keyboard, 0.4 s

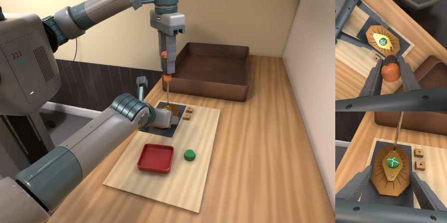R -29 427 561, 24 63 74, 95 0 -31, 88. L -6 268 626, 0 100 0, -48 0 88, 33. Base. Camera 1256, -1 58 81, 100 2 0

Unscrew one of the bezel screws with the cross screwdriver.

R> x10 L> a3 q48 x33
